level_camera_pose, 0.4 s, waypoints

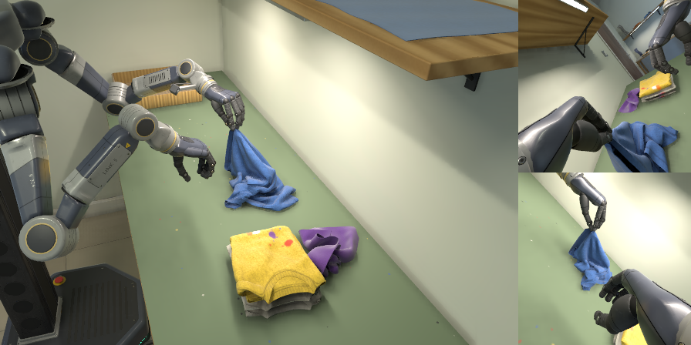R -161 610 897, 7 100 5, 79 -9 61, 25, tips 15 27 124, 21 66 125, 4 67 125, -13 67 121, -28 69 109. L -71 590 1129, 40 84 -36, -61 54 58, 0, tips 14 -39 125, 19 -47 124, 4 -48 126, -13 -47 122, -28 -49 109. Base. Camera 1563, 1 56 83, 100 -1 0
R460653474507600505579491561025t500500500i500500500m500500500r500500500l500500500 L482647532540584464439554558000t500500500i500500500m500500500r500500500l500500500 B500500500

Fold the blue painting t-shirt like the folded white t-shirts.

R460653474507600505579492561025 L481645533539585464438553558000t503479492i500510496m500506497r500499500
